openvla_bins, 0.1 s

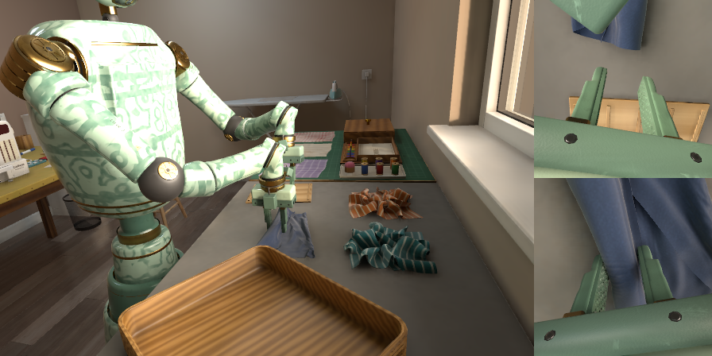R 28 135 954, 10 92 37, 95 3 -32, 30. L 56 23 1059, 4 98 20, -95 -3 30, 33. Base. Camera 454, -8 -94 -33

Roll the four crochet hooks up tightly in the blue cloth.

127 128 128 128 128 128 70 128 128 128 128 128 128 77 128 128 128
